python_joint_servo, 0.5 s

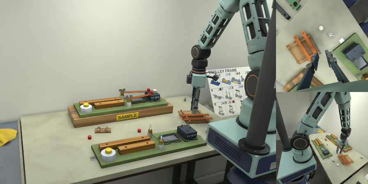R joints 11 26 9 123 -8 32 -59, 426 -23 96, -1 0 -100, -89 46 1, 29. Torso joints 375. Base. Camera -573 757 627, 85 -40 -35, -41 -91 4
arm.servo_j([0.195, 0.460, 0.158, 2.144, -0.134, 0.554, -1.033])
arm.gripper.move(0.029)
torso.move(0.375)
base.move(0.000, 0.000, 0.000)

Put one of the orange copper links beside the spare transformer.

arm.servo_j([0.326, 0.583, 0.185, 2.039, -0.205, 0.532, -1.297])
